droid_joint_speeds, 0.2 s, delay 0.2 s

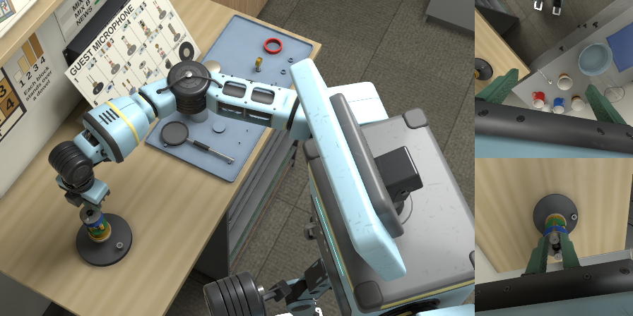R joints 103 35 -96 65 94 -88 -18, 582 -293 204, 0 -1 -100, -74 67 0, 21. L joints 120 33 -68 107 -61 115 -96, 336 144 455, 0 0 -100, 0 100 0, 110. Torso joints 511. Base. Camera 388 359 1464, -12 -48 -87, -97 24 1

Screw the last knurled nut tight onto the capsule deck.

[0.06, 0.00, -0.07, 0.01, 0.06, 0.02, -2.00, 0.81, 0.02, 0.00, 0.01, 0.00, 0.01, 0.01, 0.01, 0.00, -0.003, 0.000, 0.000, 0.00]
